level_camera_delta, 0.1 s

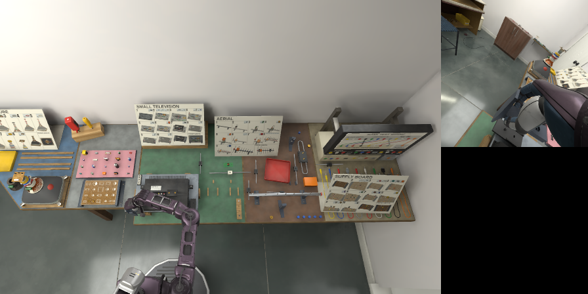R -462 1544 350, 1 100 -9, -100 1 0, 19, tips 12 24 104, 21 55 105, 6 55 105, -8 36 47, -18 35 43. Base. Camera 2472, 1 90 43, 100 -1 0

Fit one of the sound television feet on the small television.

R497529503491500500485t503521493i498489497m499490496r500499500l500500500 B500500500
